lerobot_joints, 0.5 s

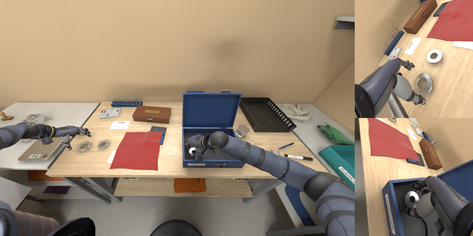R joints 54 32 -77 106 46 -56 18, 489 -14 958, 4 -3 -100, 58 81 0, 44, tips 14 15 124, 24 73 126, 6 74 125, -10 43 56, -22 42 51. L joints 89 85 -125 61 152 -41 -78, 438 648 964, 0 0 -100, -94 35 0, 94, tips 15 7 124, 24 -101 126, 6 -101 126, -10 -40 66, -22 -39 59. Torso joints 824. Base. Head 10 43. Camera 132 14 1541, 71 12 -69, 17 -99 0
{"right_j1.pos": 54.1, "right_j2.pos": 32.4, "right_j3.pos": -76.7, "right_j4.pos": 105.6, "right_j5.pos": 46.1, "right_j6.pos": -56.3, "right_j7.pos": 18.0, "right_grip.pos": 46, "right_thumb_x.pos": 14.4, "right_thumb_y.pos": 14.6, "right_thumb_z.pos": 124.4, "right_index_x.pos": 23.9, "right_index_y.pos": 73.1, "right_index_z.pos": 125.6, "right_middle_x.pos": 5.8, "right_middle_y.pos": 74.0, "right_middle_z.pos": 124.9, "right_ring_x.pos": -10.1, "right_ring_y.pos": 43.1, "right_ring_z.pos": 55.8, "right_little_x.pos": -22.1, "right_little_y.pos": 41.5, "right_little_z.pos": 50.8, "left_j1.pos": 89.1, "left_j2.pos": 84.7, "left_j3.pos": -124.8, "left_j4.pos": 61.3, "left_j5.pos": 152.3, "left_j6.pos": -41.5, "left_j7.pos": -78.0, "left_grip.pos": 97, "left_thumb_x.pos": 15.0, "left_thumb_y.pos": 7.3, "left_thumb_z.pos": 124.0, "left_index_x.pos": 24.0, "left_index_y.pos": -101.1, "left_index_z.pos": 125.7, "left_middle_x.pos": 6.2, "left_middle_y.pos": -101.3, "left_middle_z.pos": 125.6, "left_ring_x.pos": -9.9, "left_ring_y.pos": -40.1, "left_ring_z.pos": 66.1, "left_little_x.pos": -21.6, "left_little_y.pos": -39.2, "left_little_z.pos": 59.4, "t1.pos": 824.4, "forward.pos": 0.0, "left.pos": 0.0, "turn_left.pos": 0.0, "pan.pos": 9.8, "tilt.pos": 43.5}

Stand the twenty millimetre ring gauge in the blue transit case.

{"right_j1.pos": 54.0, "right_j2.pos": 32.8, "right_j3.pos": -76.1, "right_j4.pos": 103.4, "right_j5.pos": 50.6, "right_j6.pos": -54.2, "right_j7.pos": 15.4, "right_grip.pos": 30, "right_thumb_x.pos": 17.1, "right_thumb_y.pos": 37.3, "right_thumb_z.pos": 120.6, "right_index_x.pos": 22.5, "right_index_y.pos": 59.7, "right_index_z.pos": 122.8, "right_middle_x.pos": 6.1, "right_middle_y.pos": 64.2, "right_middle_z.pos": 122.2, "right_ring_x.pos": -10.4, "right_ring_y.pos": 42.5, "right_ring_z.pos": 56.0, "right_little_x.pos": -21.8, "right_little_y.pos": 41.5, "right_little_z.pos": 50.7, "left_j1.pos": 89.1, "left_j2.pos": 84.6, "left_j3.pos": -124.8, "left_j4.pos": 61.2, "left_j5.pos": 152.3, "left_j6.pos": -41.5, "left_j7.pos": -77.9, "left_grip.pos": 97, "left_thumb_x.pos": 15.1, "left_thumb_y.pos": 7.5, "left_thumb_z.pos": 124.0, "left_index_x.pos": 24.2, "left_index_y.pos": -101.1, "left_index_z.pos": 125.2, "left_middle_x.pos": 6.1, "left_middle_y.pos": -101.3, "left_middle_z.pos": 125.6, "left_ring_x.pos": -10.0, "left_ring_y.pos": -40.1, "left_ring_z.pos": 66.3, "left_little_x.pos": -21.3, "left_little_y.pos": -39.3, "left_little_z.pos": 60.2, "t1.pos": 824.4, "forward.pos": 0.0, "left.pos": 0.0, "turn_left.pos": 0.0, "pan.pos": 9.7, "tilt.pos": 43.5}
